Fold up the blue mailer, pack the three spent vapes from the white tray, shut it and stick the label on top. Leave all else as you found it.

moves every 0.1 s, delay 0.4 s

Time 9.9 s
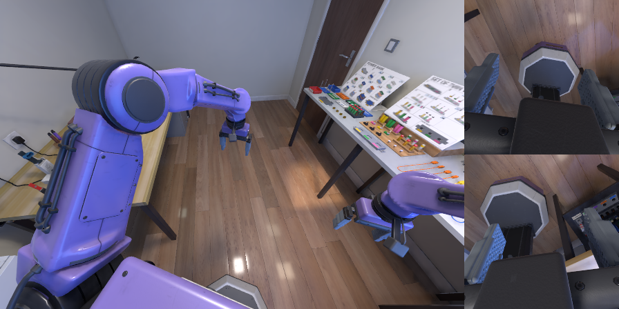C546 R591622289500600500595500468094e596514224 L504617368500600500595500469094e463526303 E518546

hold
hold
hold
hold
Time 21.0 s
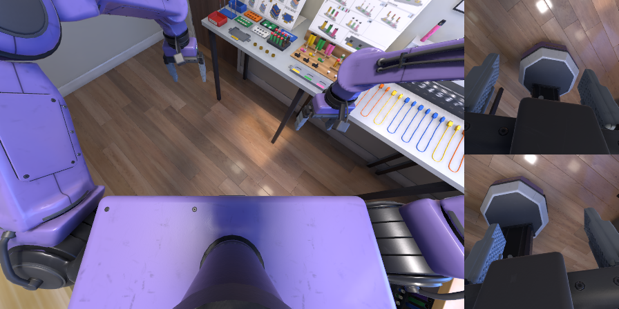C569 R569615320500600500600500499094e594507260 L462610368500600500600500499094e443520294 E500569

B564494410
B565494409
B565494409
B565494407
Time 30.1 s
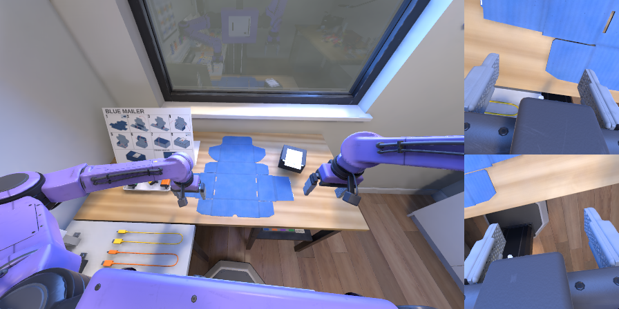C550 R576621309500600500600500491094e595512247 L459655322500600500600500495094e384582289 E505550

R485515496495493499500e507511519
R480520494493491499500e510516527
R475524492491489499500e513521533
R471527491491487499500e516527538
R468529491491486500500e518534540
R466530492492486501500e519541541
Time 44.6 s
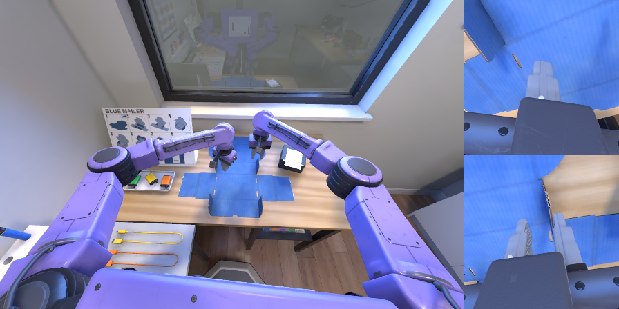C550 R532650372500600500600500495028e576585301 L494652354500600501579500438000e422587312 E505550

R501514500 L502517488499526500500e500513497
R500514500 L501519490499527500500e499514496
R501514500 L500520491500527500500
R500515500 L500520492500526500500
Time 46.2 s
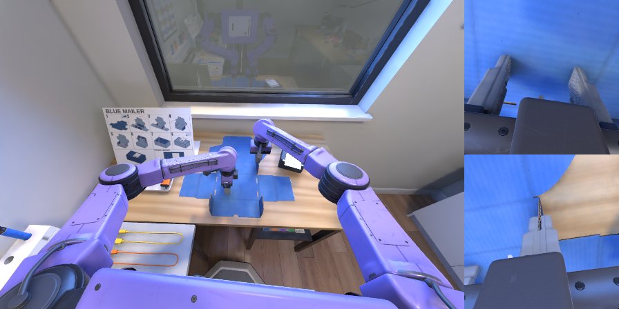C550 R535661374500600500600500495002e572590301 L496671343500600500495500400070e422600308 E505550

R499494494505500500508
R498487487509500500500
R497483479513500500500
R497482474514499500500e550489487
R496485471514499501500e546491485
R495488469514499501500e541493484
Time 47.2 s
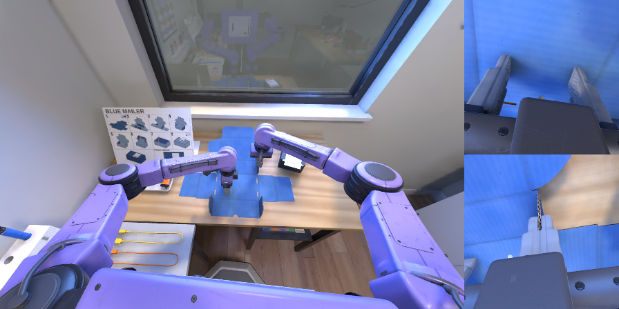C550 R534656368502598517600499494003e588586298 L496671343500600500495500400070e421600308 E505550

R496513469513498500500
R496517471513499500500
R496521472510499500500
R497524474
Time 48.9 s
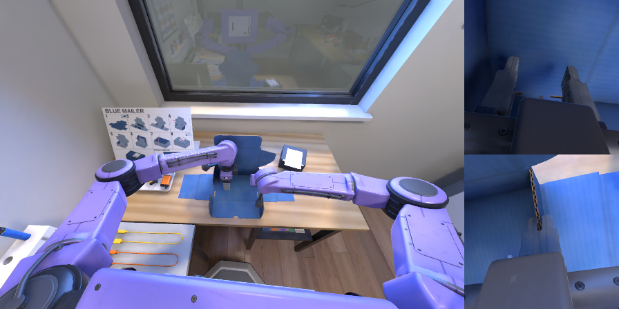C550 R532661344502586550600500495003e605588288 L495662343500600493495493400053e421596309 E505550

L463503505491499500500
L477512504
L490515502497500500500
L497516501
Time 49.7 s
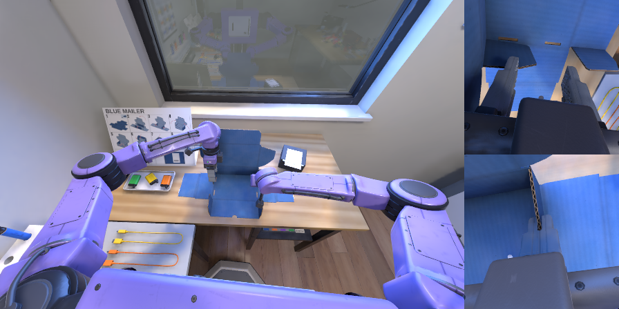C550 R532661344502586550600500495003e606589287 L480651345499597475495475403052e413589309 E505550

hold
hold
hold
R500501502500500500500
hold
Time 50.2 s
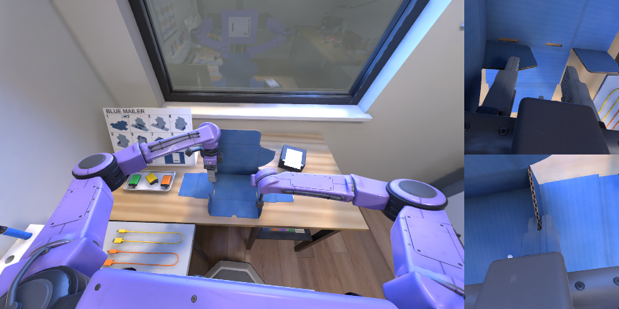C550 R532661345502586550600500495003e606590288 L480652346499597476495476403052e413589309 E505550

hold
hold
R500501503500500500519
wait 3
R500501501499500500500
R499490493497500500500
R497474480494500500500
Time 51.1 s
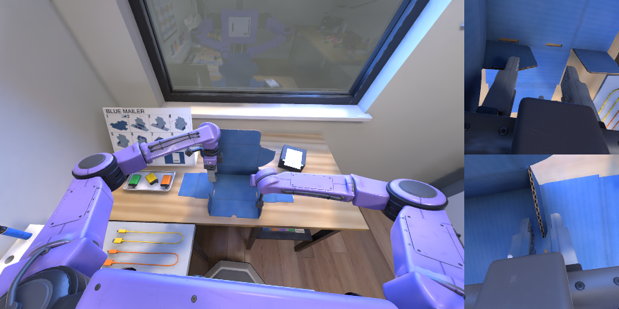C550 R532661345502586551600500495022e606590288 L480652346499597476495476403052e413589309 E505550

R491464465492500500500
R483465451490500500478e501480503
R476473442490500500500e494485507
R471480438490500500500e485487512
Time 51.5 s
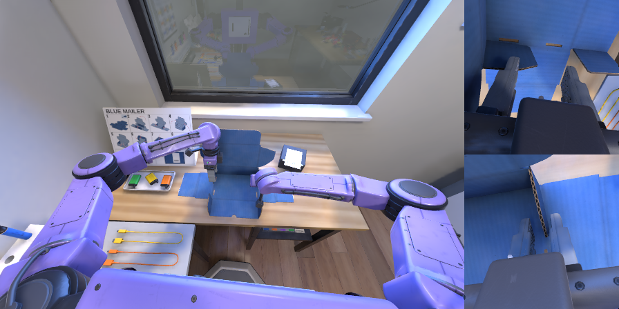C550 R532661344502587550600500495022e606589288 L480652346499597476495476403051e413589309 E505550

R465488439490500500500e475489518
R457494443490500500500e462493524
R449502451489501500500e451498528
R441509460489501500500e440503529
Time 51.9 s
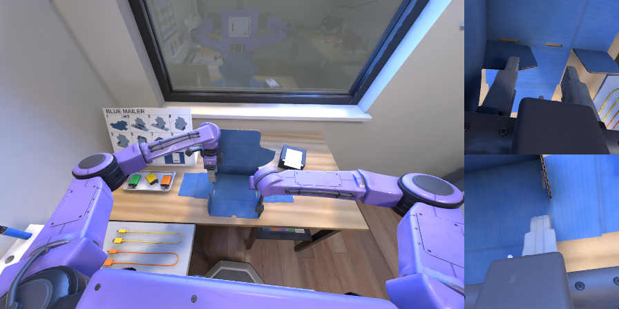C550 R528650331501590543600501495000e607583288 L480652346499597476495476403052e413589309 E505550

R437514468489501500500e434507526
R434517472490500500500e431512521
R433520476490500500500e430518514
R433522479491500501500e433521508
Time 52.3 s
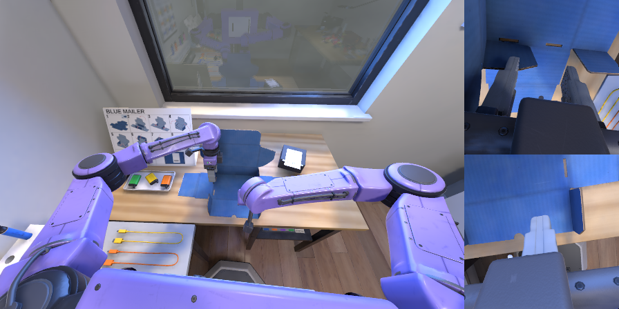C550 R516647313501594534600501495000e598581295 L480652346499597476495476403052e413589309 E505550

R438530491490500501500e440528501
R446538505491500502500e452532496
R462535515492500502500e468528494
R479525519e483519495
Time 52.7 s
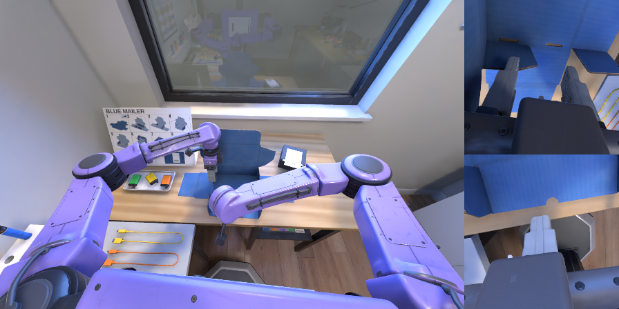C550 R496651303502597523600499494000e577583302 L480652346499597476495476403052e413589309 E505550

R492510517499500501500e495507498
R498500514503500501500
R500491514508500500500
R501484518513500500500
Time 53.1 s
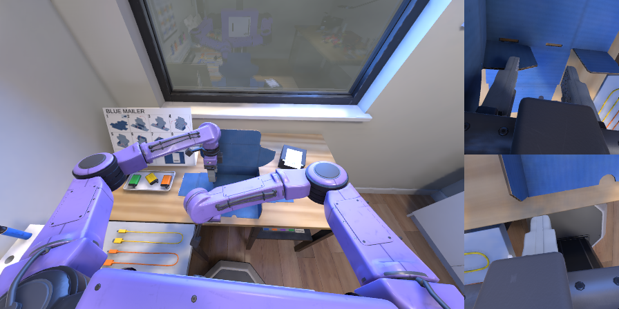C550 R479661302502599514600499494000e560592302 L480652346499597477495476403052e413589309 E505550

R502480523517500499500e499482504
R502480529520500499500e498484503
R502483534521500499500e496487502
R503487538522500498500e498487502
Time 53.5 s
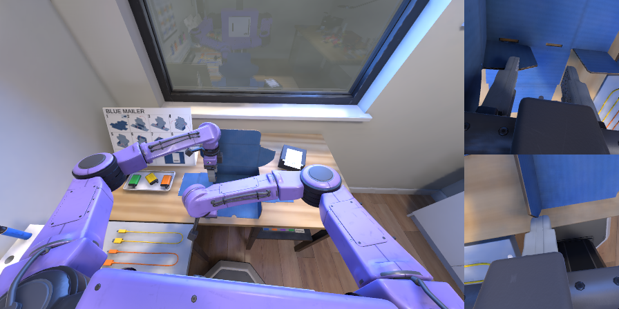C550 R476663306501599515600500494000e558593302 L480652346499597476495476403052e413589309 E505550

R503490538522500498500e495491501
R503492535522500498500
R503494532522500499500
R502494529523500499500
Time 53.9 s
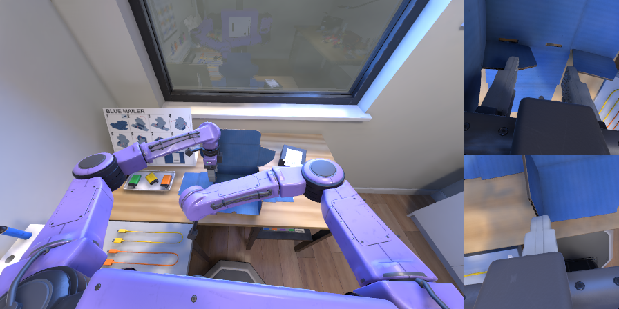C550 R477656312502595533600500494000e558588303 L480652346499597477495477403052e413589310 E505550

R502495528518500499500
R503499531512501499500
R502502527
R502504520e503503500
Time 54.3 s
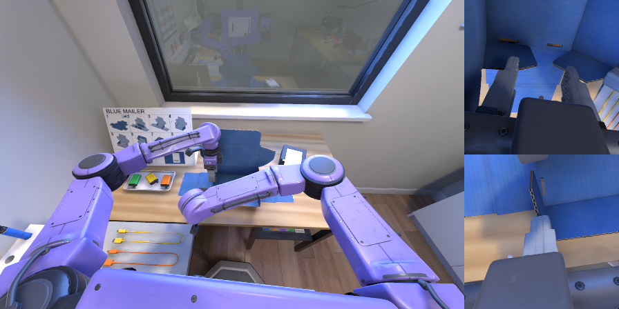C550 R477653322503584554600500494000e556585303 L480652346499597477495477403052e413589309 E505550

hold
hold
hold
hold
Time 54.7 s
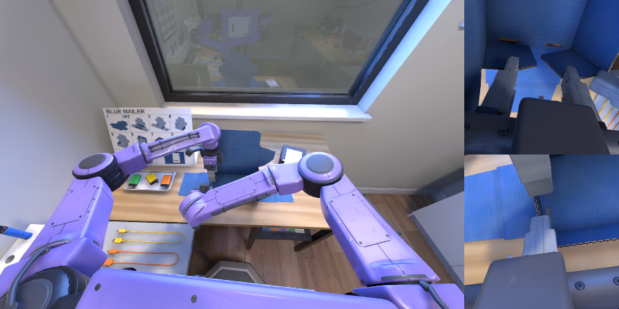C550 R478650330504575566600500494000e554582304 L480652346499597477495477403052e413589310 E505550

L499511499504499500500
L499514499510499500500
L499516498517500500500
R503504501 L499516499518500500500
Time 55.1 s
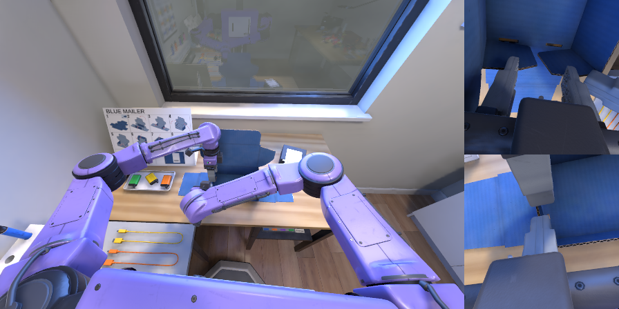C550 R478650331504574567600500494000e555583304 L480652346499597477495477403052e413589310 E505550

R511495490495500500500 L499515499513500500500
R522486478491500500500
R540485471487500500500e544486502
R556491472486500500500e559489499 L500512498499500500493e499509497
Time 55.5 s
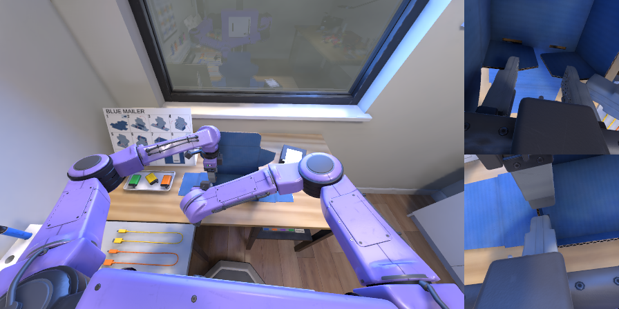C550 R478650332504574567600500494000e555583304 L480653346499599487496487401052e410589308 E505550

R568500476486500500500e572493494 L500512501
R573507480486500500500e578497487 L500512505
R574508483485500500500e578497480
R575508486485501500500e581497472 L499511505
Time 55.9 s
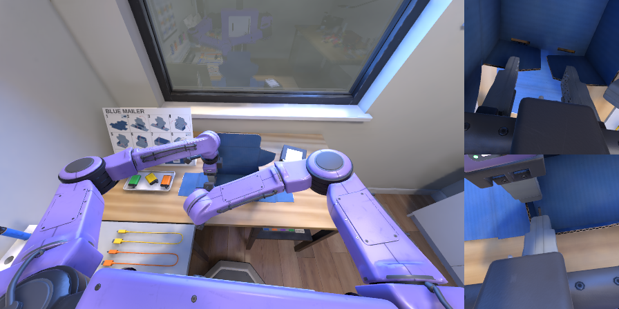C550 R483647326503578562600500494000e561580304 L480653345500600499496499400051e407589306 E505550

R576509492485501500500e578499464 L499511504499500500500
R576508498485501501500e578499455 L499511504
R576507505485500501500e571499449
R575507510485500501500e563499446
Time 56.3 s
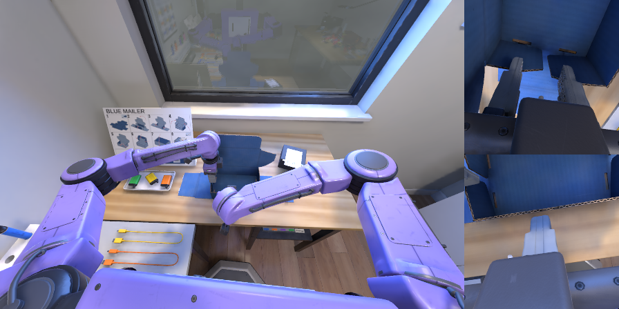C550 R504648319503586550600500495000e583579301 L480654346500600499495499400043e407591307 E505550

R575506513486500500500e555498445
R575506515486500500500e545497447
R573508519486500500500e535499453
R571510524486501500500
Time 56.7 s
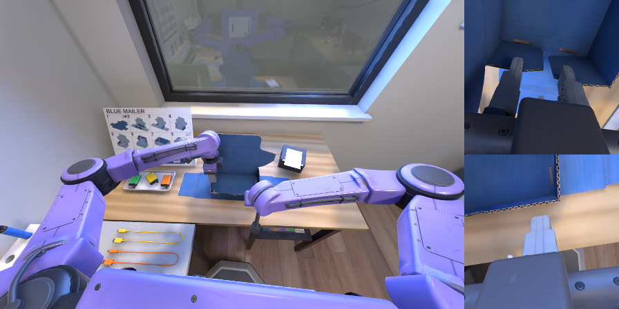C550 R527649317502593537600500494000e607578289 L480654347500600500495500400043e407591307 E505550

R564515533486501500500
R557520542486501501500
R549524550486500501500
R541526553487500501500e484510524
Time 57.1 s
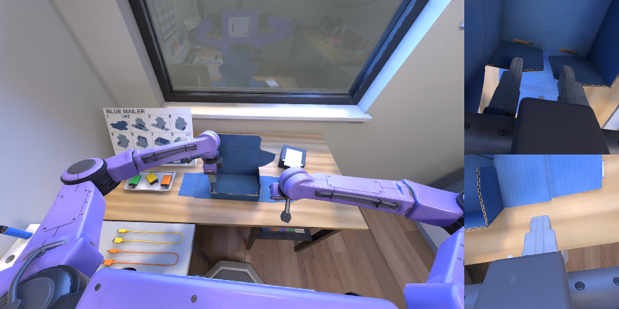C550 R550651320501597523600500494000e622578272 L480654347500600500495500400043e407591307 E505550

R528520541491500500500
R515512526495500500500
hold
hold
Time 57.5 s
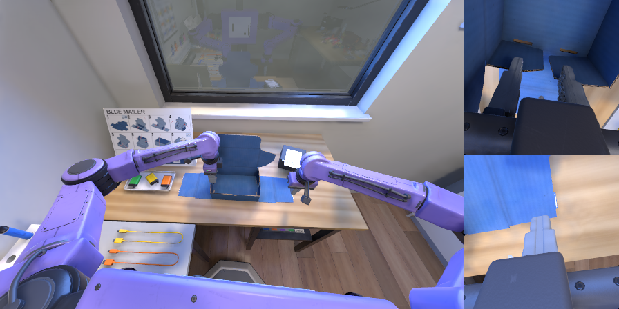C550 R569656330500600508600500494000e625579269 L480654347500600500495500400043e407591307 E505550

hold
hold
hold
hold
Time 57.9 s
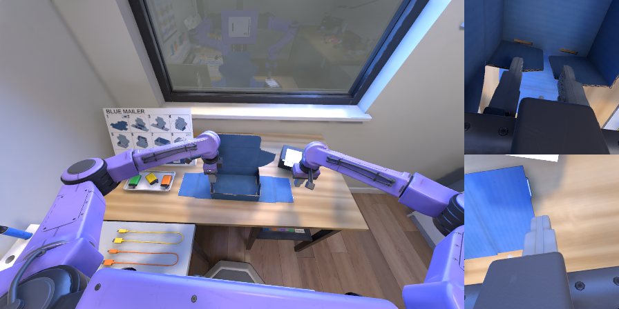C550 R576660340499600500600501494000e621580274 L480654347500600500496500400043e407591307 E505550

R499502504
R499503505
R499504506
hold
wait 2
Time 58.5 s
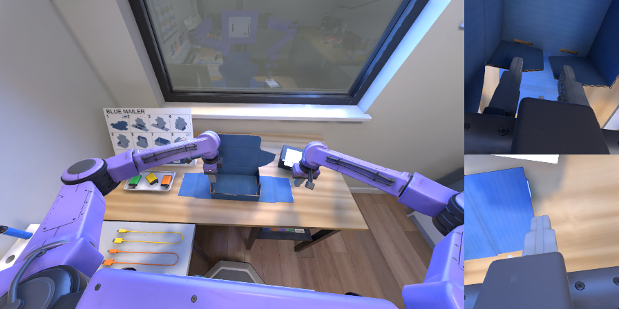C550 R576660340500600500600500494000e621580275 L480654347500600500495500400043e407591307 E505550

R500505503 L499511504498500500497
R500518502 L499511506
R499532500 L500511508
R499537500
R499533501
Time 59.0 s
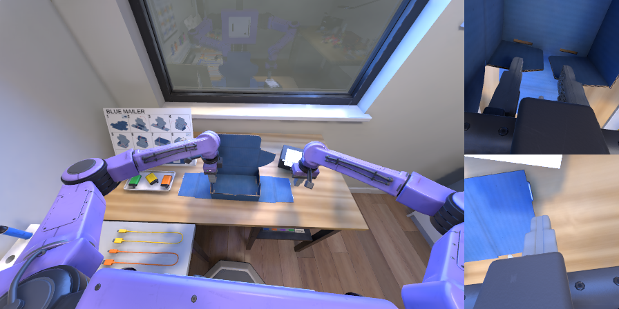C550 R576661341500600500600500494000e620581275 L480654347500600500495500400043e407591307 E505550

R497520503
R495510502
R495501502
R495496502
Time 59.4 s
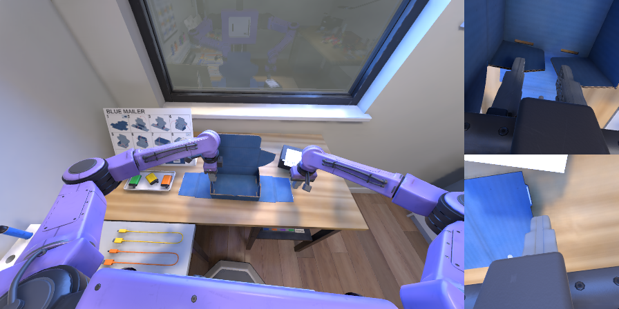C550 R576668340500600500600500494000e619583276 L480654348500600500495500400039e408591307 E505550

R495488503e502498498
R493479503
R488470504
R482465504
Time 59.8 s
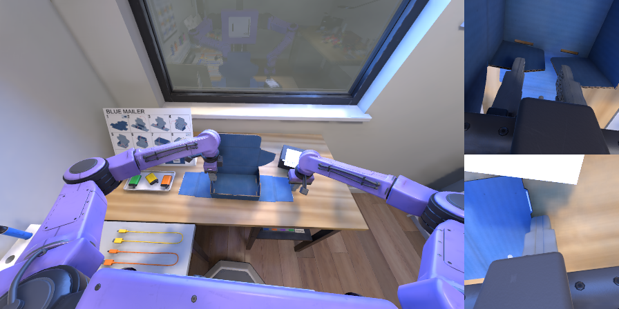C550 R575672340500600500600500494000e618584277 L480654348500600500495500400039e408591307 E505550

R474464505
R471469505
R491488503e500497500
R515512502e506507492
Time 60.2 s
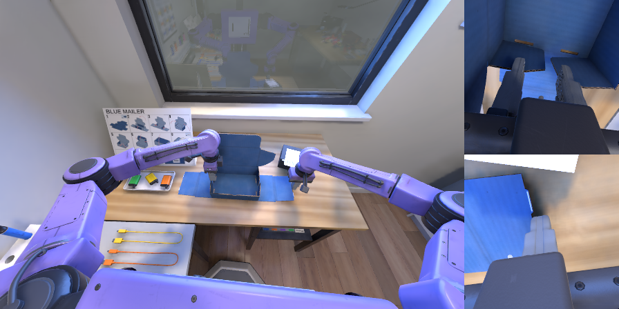C550 R574667340501600500600499493000e618583277 L480654348500600500496500400039e408591307 E505550

R527537501e506517491
R525549501e503519494
R514542501e499516499
Re499509500
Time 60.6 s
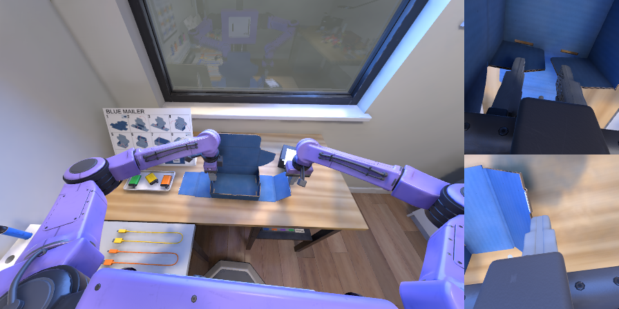C550 R568657341500600500600500493000e618578279 L480654349500600500496500400039e408591307 E505550

hold
hold
hold
hold
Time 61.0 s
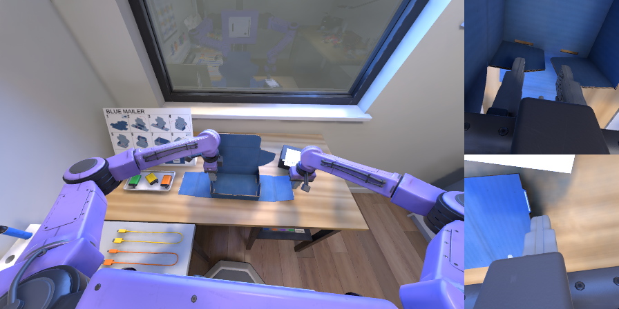C550 R575668340500600500600500493000e619583276 L480654348500600500495500400039e408591307 E505550

hold
hold
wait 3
R495499504500501505500
R489495506500501510500
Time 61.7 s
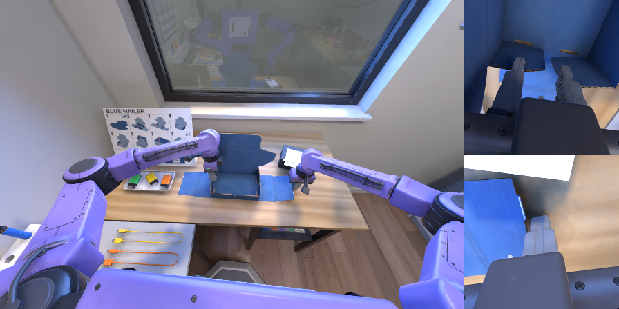C550 R576670340500600500600500494000e619584276 L480653348500600500495500400039e408590307 E505550

R484488506500501516500
R480482506501500519500
R474476506501500522500
R468473506501500523500e507503489
R462472506501500523500
R458472506501499523500 L498511502
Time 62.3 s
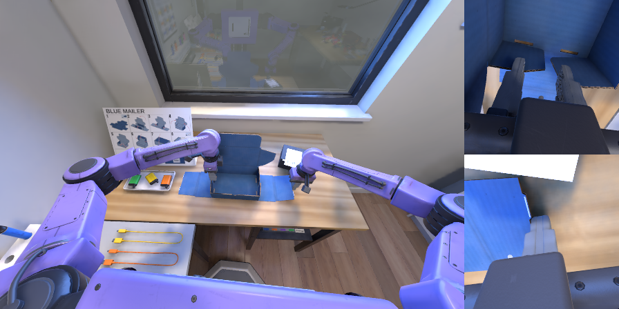C550 R574669341492600500599508493000e620584275 L480653348500600500495500400039e408590307 E505550

R460472505502500523500
R464473504502500522500
R467478504501500520500
R469483504501500517520
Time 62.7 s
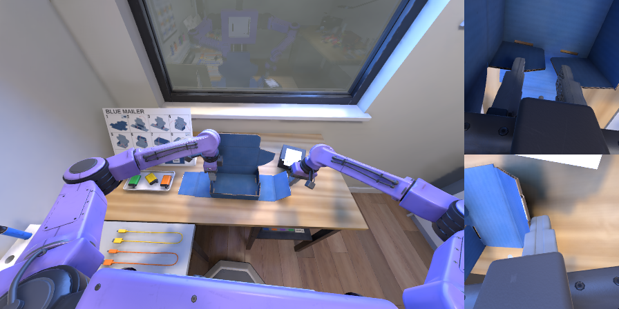C550 R566661342470595502595530493000e622584272 L480654349500600500496500400039e408591307 E505550

R470491505500500513500
R470498504500500509537e494509507
R470506504500500504500e491509511
R470511504500500500534e488508515
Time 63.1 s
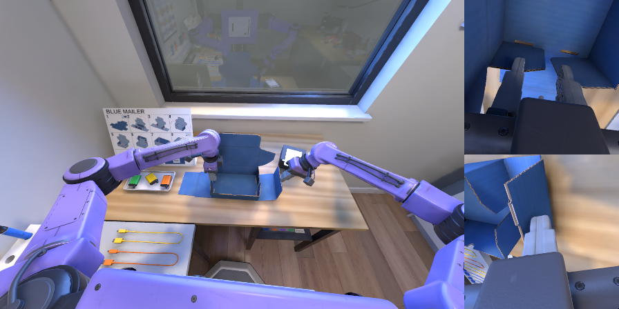C550 R555652342449586504586551494000e623585270 L480654349500600500495500400040e408591307 E505550

R465514504499500497500e484505520
R459513505499500494492e480504524
R453508505499500490500e473497532
R452503505499500485490e468490536
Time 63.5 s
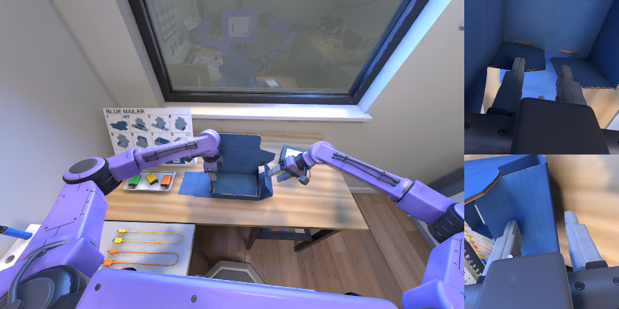C550 R546650343439579504579561494052e621587272 L480654348500600500495500400039e408591307 E505550

R464504505502500481500
R480507504505500477500
R494512504509501476500
R500515503511502476494
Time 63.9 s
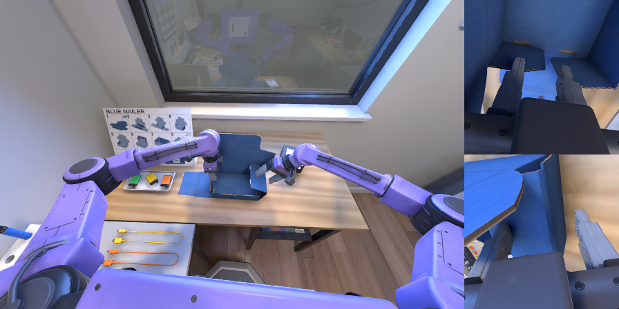C550 R534653344443582504582558494074e616588279 L480654349500600500495500400039e408591307 E505550

R503517503514503477500
R503518504515503478493e481491514
R505517504516504479500
R506516504517504480490
